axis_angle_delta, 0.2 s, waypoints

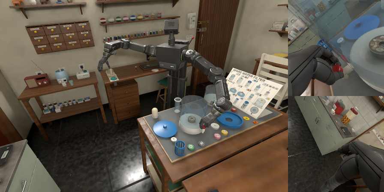R 609 -357 1133, 1 0 -100, 100 0 1, 81, tips 13 -10 103, 18 89 104, 3 90 105, -11 90 102, -24 88 86. L 539 532 863, -1 -10 -99, -88 48 -4, 13, tips 14 -26 104, 19 -51 104, 4 -54 104, -9 -36 47, -19 -35 43. Base. Camera 1334 706 1570, -65 -56 -52, -62 78 -7

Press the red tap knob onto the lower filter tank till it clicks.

right position: 0.2 0.1 0.0; rotation: -0.70 0.72 0.03 0.1
left position: 0.1 0.1 -0.2; rotation: -0.12 0.94 -0.31 0.6; gripper: 0.0; thumb: 0.0 0.1 0.0; index: 0.0 0.1 0.0; middle: 0.0 0.1 0.0; ring: 0.0 0.0 0.0; little: 0.0 0.0 0.0
base: 0.0 0.0 0.0
